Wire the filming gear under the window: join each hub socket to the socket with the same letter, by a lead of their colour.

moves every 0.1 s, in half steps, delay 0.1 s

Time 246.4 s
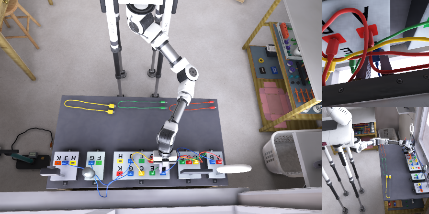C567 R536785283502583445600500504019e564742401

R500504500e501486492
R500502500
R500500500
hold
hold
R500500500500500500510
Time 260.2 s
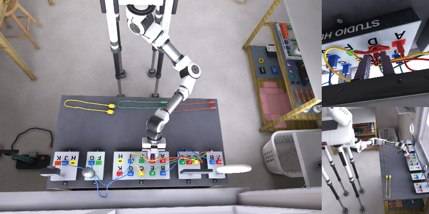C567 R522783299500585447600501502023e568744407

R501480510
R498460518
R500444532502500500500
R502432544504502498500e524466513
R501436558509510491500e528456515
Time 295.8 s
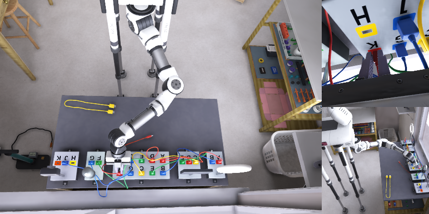C567 R481785282501584446600500503020e543734379

R500498500
R500496500
R499488506502500500500
R500476512
R501458520
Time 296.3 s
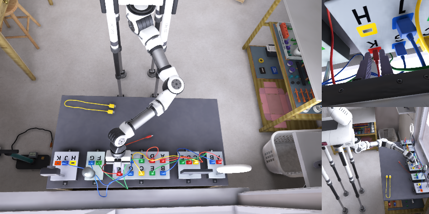C567 R481782283501585447600500503019e544733379

R504444530502500500500
R509434539504502498500e527468507
R516434548509508493500e531456508
R523444556519516488500e529454508
R528460559526522483510e521458505
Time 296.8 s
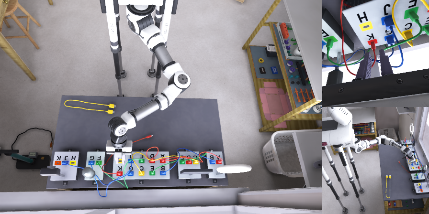C567 R484766295503588453600495496019e551724381

R530478559533526478500e512456500
R534492558539530475500
R535502556541534475500
R535510554541534473500
R533516554541534473500
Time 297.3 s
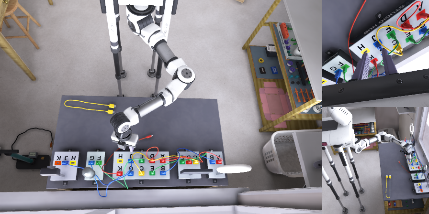C567 R493764310514597482591480465029e552715381

R533520552541532473500e489468491
R534524548539532473500e484454486
R534528546539532473500
R532534542541532475500e465442480
R529538537541532475500e453432476
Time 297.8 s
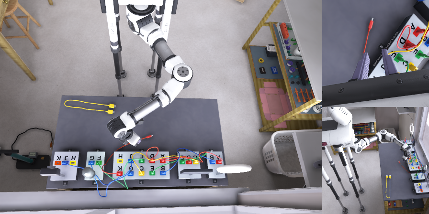C567 R502771323537592510570479431029e547704377

R526538531539532473500e446456475
R521542526539534473500e438480472
R520544518537532473500e436496472
R516544514535530475500
R509544511530524480500
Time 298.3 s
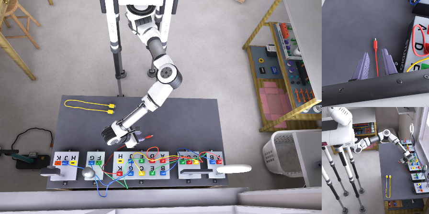C567 R508782329563574524542494409029e531700370

R507538505520518485500
R502526502511510493500
R502514502506506497500
R500506500
hold
